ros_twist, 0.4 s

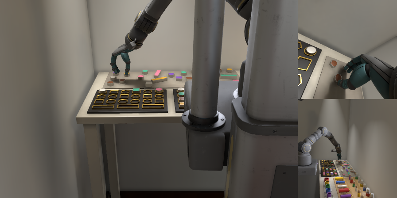R 445 410 50, 0 0 -100, 46 89 0, 32, tips 13 17 105, 18 62 106, 3 61 105. Base. Camera -618 224 430, 91 7 -42, 7 -100 -2

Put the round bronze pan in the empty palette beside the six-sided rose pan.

twist: {linear: {x: 0.001, y: -0.001, z: -0.032}, angular: {x: 0.00, y: 0.00, z: 0.00}}
gripper: {position: 0.032}
thumb: {thumb_x: 0.000, thumb_y: 0.000, thumb_z: 0.000}
index: {index_x: 0.000, index_y: 0.000, index_z: 0.000}
middle: {middle_x: 0.000, middle_y: 0.000, middle_z: 0.000}
cmd_vel: {linear: {x: 0.000, y: 0.000}, angular: {z: 0.000}}
